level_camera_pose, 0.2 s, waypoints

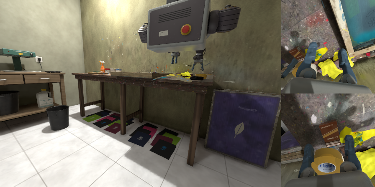R 539 -41 1049, 0 100 0, -83 0 55, 72. L 339 -107 1138, 0 100 -1, -28 0 96, 49. Base. Camera 770, 1 20 98, 100 -3 0
R635490512500600500417500555072 L585473535500600499472500596049 B500500500

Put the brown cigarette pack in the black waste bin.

R634492514500600500416500555072 L586480543500600501491499600049
